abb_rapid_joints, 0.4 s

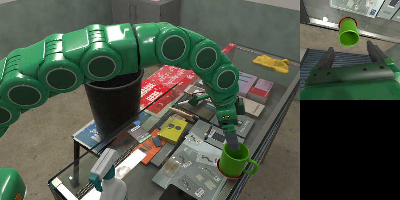R joints -22 17 8 9 -21 24 29, 883 90 1067, 36 -12 -93, 31 95 0, 94. Camera 591 -376 1577, 7 78 -62, 100 -9 0
MoveAbsJ [-21.7,16.6,7.8,9.3,-20.7,24.1,29.0], vmax, fine, tool0;
g_MoveTo 94.0;

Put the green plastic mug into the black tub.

MoveAbsJ [-17.7,21.2,6.4,3.5,-11.1,30.0,23.0], vmax, fine, tool0;
